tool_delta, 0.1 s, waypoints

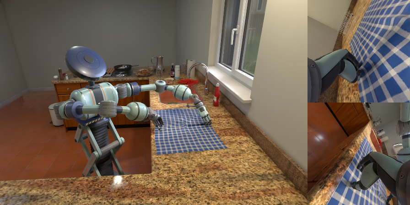R 22 754 1271, 42 91 2, 0 -2 100, 45, tips 15 17 125, 21 78 126, 4 76 126, -12 77 122. L 392 757 1320, 43 90 -4, -5 6 100, 0, tips 17 -46 118, 20 -60 122, 4 -62 122, -13 -66 122. Camera 771, -1 39 92, 100 3 0

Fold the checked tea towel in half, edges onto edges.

R500499502501500499497t500500500i500495500m500500500r500500500 L500498500t501487495i500511497m500507499r500507500
